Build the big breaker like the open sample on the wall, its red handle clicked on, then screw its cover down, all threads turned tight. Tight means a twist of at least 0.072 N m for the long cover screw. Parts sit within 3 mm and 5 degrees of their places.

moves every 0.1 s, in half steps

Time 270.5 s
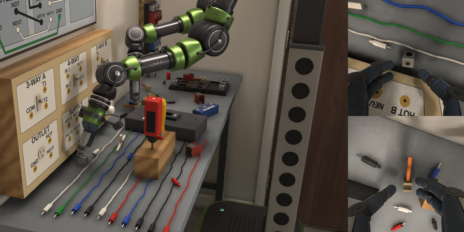C522 R467646656499600504486496599034t500474645i512525647m488525647e541562703 L439645543467593518490515402043t500530645i512471646m488470647e531571595

hold
hold
hold
R503498505 L504496502
R504498507 L505496504
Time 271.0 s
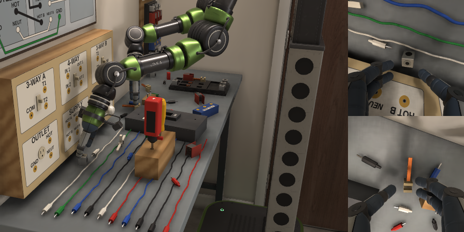C522 R467646656499600504486496599034t500474645i512525647m488525647e541562703 L439645542467593518490515402043t500530645i512471646m488470647e531571595

hold
hold
hold
hold
R504504502t500505500i500495500m500495500 L501514502t500495500i500505500m500505500
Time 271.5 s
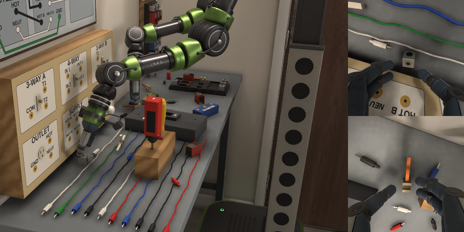C522 R467646656499600504486496599034t500474645i512525647m488525647e541562703 L439645543467593518490515402043t500530645i512471646m488470647e531571595

R506510506 L501530502500498500500
R506520506m500495500 L501542502m500505500
R506528506i500497499 L501544502t500496500i500505500m500505500
R505530504t500506499i500495499m500496499 L501530502t500496500i500505500m500505500
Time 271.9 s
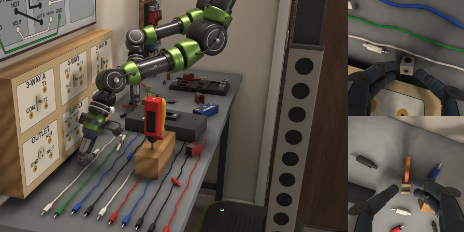C522 R468649657499600504486496599024t500479645i512520647m488520647e541562703 L439651543467593517491515402032t500525645i512476646m488476647e529570594

R504528502500498500500t500501500i500499500m500499500 Lt500496500m500505500
Ri500501500 Lt500496500i500505500m500505500
R504508502 Lt500496500i500505500m500505500
Rm500501500 Lt500496500m500505500
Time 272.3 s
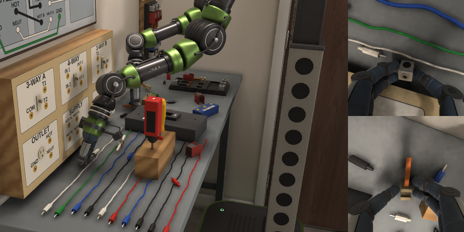C522 R468653657500600504485496599022t500480645i512519646m488519646e538560702 L439653543467593517491515402023t500521645i512481647m488481647e529570594

Lt500499500i500501500m500501500
Lt500497499i500502499m500503499
Lt500493497i500505498m500505497
L503488501t500491497i500506498m500507497
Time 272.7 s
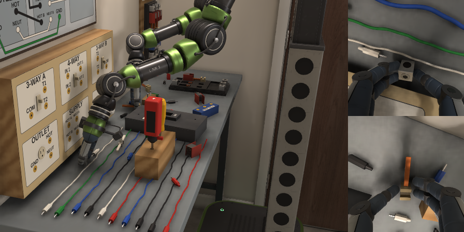C522 R468653657500600504486496599023t500480645i512520646m488519646e539560702 L439653543467593517491515402021t500520645i512482646m488482647e529570594

L503476501
L503460501i500506498
L504452502
L504460502
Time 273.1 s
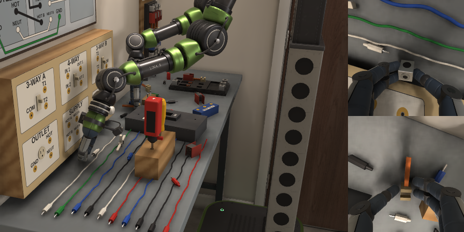C522 R468653657500600504485496599023t500480645i512520646m488520646e539560702 L439649543466593517491515402020t500519645i512482646m488482646e530571595

hold
hold
L501496502
hold
hold
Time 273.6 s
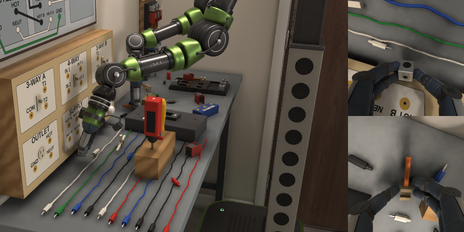C522 R468653657500600504485496599023t500480645i512520646m488520646e538560702 L439646543467593517491515402020t500519645i512482646m488482646e531571595

Rt500504500i500496500m500496500
hold
Rt500504500i500496500m500496500
Rt500504500i500496500m500495500
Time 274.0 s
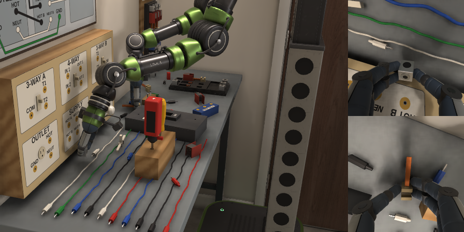C522 R468653657500600504485496599015t500484645i512516646m488516646e539560702 L439646543467593517491515402020t500519645i512482646m488482646e531571595

Rt500504500i500496500
Rt500499500i500496500m500501500
Rt500501500i500499500m500499500
Rt500505498i500498499m500496498
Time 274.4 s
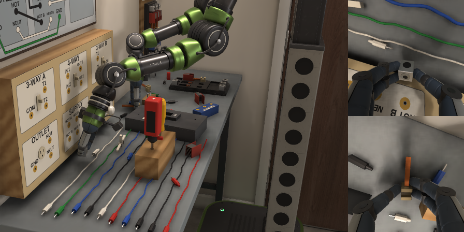C522 R468653657500600504485496599014t500484646i512514647m488516647e539560702 L439646543467593517491515402020t500519645i512482646m488482646e531571595

Rt500509497i500496498m500493498
Rt500509496i500495497m500493497
Rm500493498
Rt500508497i500495498
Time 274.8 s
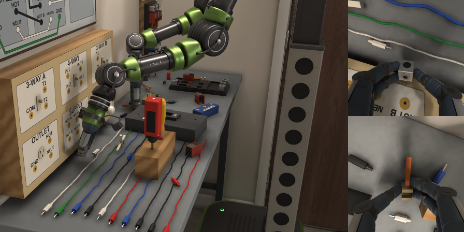C522 R468653657500600504485496599012t500486645i512514646m488515647e539560702 L439646543467593517491515402020t500519645i512482646m488482646e531571595

Rm500492498
hold
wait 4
R503492501
R503482501
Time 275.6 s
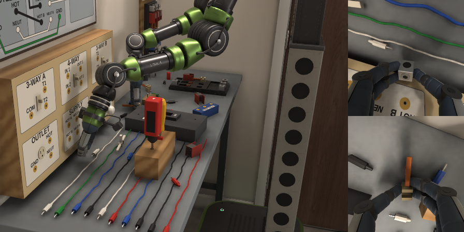C522 R468653657500600504485496599012t500486645i512514646m488515647e539560702 L439646543467593517491515402020t500519645i512482646m488482646e531571595

R503468501
R504454502
R504454502
hold
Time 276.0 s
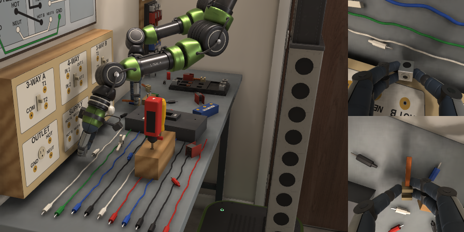C522 R468647657499600504485496599012t500486645i512514646m488515647e542563704 L439646543467593517491515402020t500519645i512482646m488482646e531571595

hold
R501494502
hold
hold
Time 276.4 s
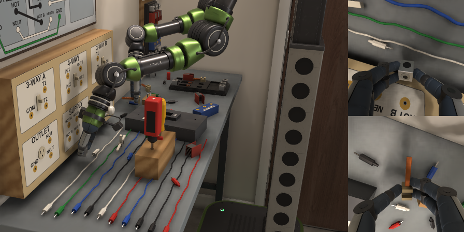C522 R468646657500600504485496599012t500486645i512514646m488515647e542563704 L439646543467593517491515402020t500519645i512482646m488482646e531571595

L503496501
R503496501e497504499
Re501516502 Le500514500
R503498501e504528502 Le501526502
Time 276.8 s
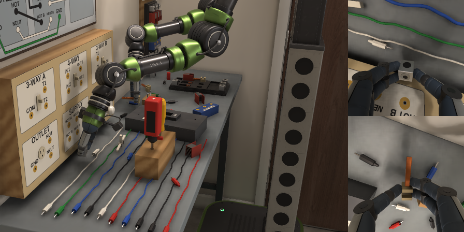C522 R468646657499600504485496599012t500486645i512514646m488515647e543564704 L439646543466593517491515402020t500519645i512482646m488482646e531572595

Re505532501 Le503530501
R503500501 L503498501
hold
R504498502t500507498i500495499m500491497
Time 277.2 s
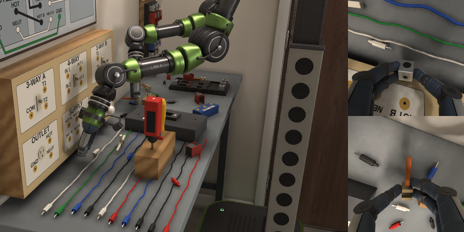C522 R468646657500600504485496599012t500486645i512514646m488515647e544568704 L439646543467593517491515402020t500519645i512482646m488482646e532576596

hold
hold
hold
R509478507
